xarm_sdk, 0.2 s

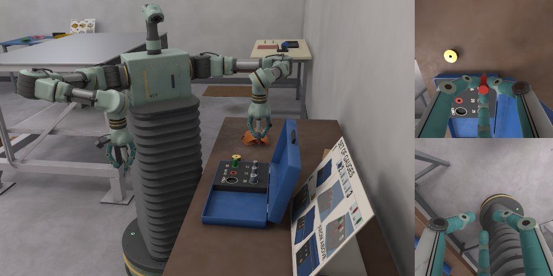R 398 -247 133, 0 -1 -100, -100 0 0, 35, tips 0 -26 146, 23 13 147, -22 13 147. L 409 314 137, 0 0 -100, 6 100 0, 13, tips 0 14 146, 13 -8 145, -13 -8 146. Base. Camera 1591 -391 735, -85 34 -40, 39 92 -4
right.set_servo_cartesian([397.9, -247.3, 133.4, -180.0, -0.3, -89.8])
right.set_gripper_position(211)
right.move_thumb(0.0, -25.5, 146.3)
right.move_index(22.7, 12.5, 146.9)
right.move_middle(-22.2, 12.5, 146.8)
left.set_servo_cartesian([408.9, 313.7, 137.4, 179.8, 0.1, 176.5])
left.set_gripper_position(79)
left.move_thumb(0.0, 14.2, 145.9)
left.move_index(12.7, -7.7, 145.2)
left.move_middle(-12.8, -7.6, 146.0)
base.move(0.0, 0.0, 0.0)

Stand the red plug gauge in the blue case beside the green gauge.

right.set_servo_cartesian([398.2, -247.6, 133.2, -180.0, -0.3, -89.8])
right.move_thumb(0.0, -25.6, 146.3)
right.move_index(22.7, 12.6, 147.0)
right.move_middle(-22.0, 12.5, 146.8)
left.set_servo_cartesian([434.5, 252.3, 137.9, 180.1, 0.0, 176.5])
left.set_gripper_position(3)
left.move_thumb(0.0, 10.2, 143.9)
left.move_index(7.7, -4.7, 143.3)
left.move_middle(-6.8, -3.6, 142.9)
base.move(0.0, 0.1, 0.0)
